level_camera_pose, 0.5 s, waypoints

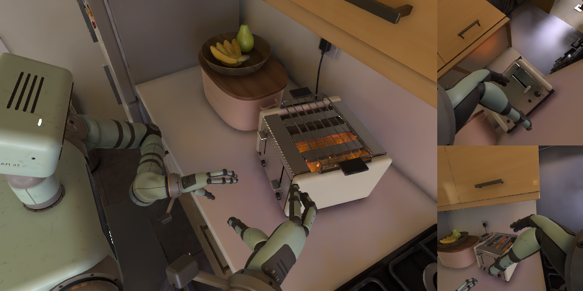R 51 357 194, -13 49 86, 91 -29 30, 81, tips 13 -10 103, 18 89 104, 3 90 105. L -14 652 414, 76 63 13, -63 78 -9, 81, tips 12 10 103, 18 -90 104, 3 -90 105. Camera 758, -3 75 66, 100 4 0
R513589298487549586591471530081t500500500i500500500m500500500 L496663354576563513437578491081t500500500i500500500m500500500

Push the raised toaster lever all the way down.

done
